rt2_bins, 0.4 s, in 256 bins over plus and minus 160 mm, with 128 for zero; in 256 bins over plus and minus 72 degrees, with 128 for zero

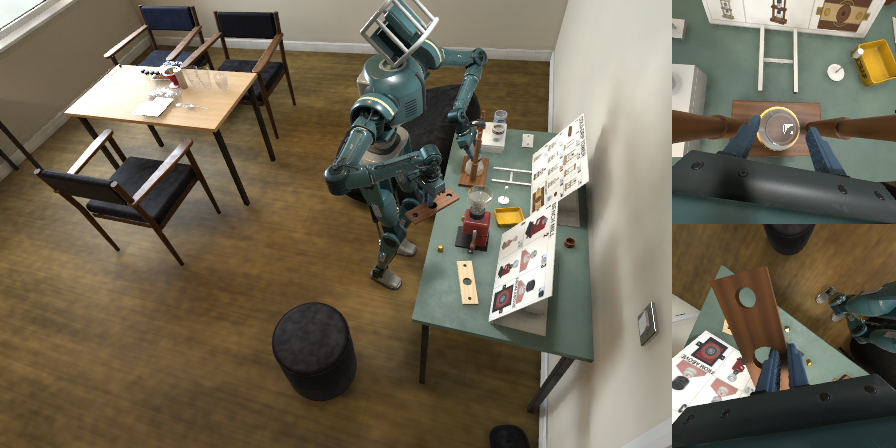R 329 -363 1091, 1 -1 -100, -88 48 -1, 11. L 342 189 865, 50 0 -86, 1 -100 0, 64. Base. Camera 684 -1340 2224, -41 51 -76, 86 50 -13

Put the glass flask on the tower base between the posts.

0 128 128 128 128 128 128 254 140 128 175 128 128 138 107 128 128 128
